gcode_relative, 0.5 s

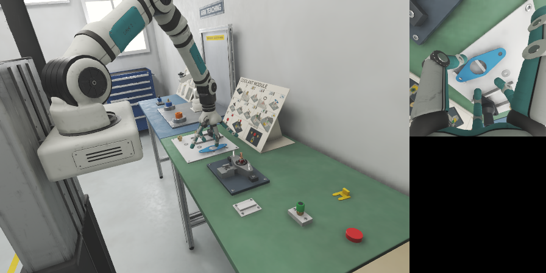R 490 339 50, 0 0 -100, -3 100 0, 74, tips 0 -45 147, 112 -37 129, 27 36 147, -27 36 147, -108 -35 133. Base. Camera 161 -628 515, 27 88 -40, 94 -33 -11

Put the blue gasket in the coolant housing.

G91 G1 X-1.6 Y0.8 Z-15.5 A-0.1 B0.3 C0.0 S73.9
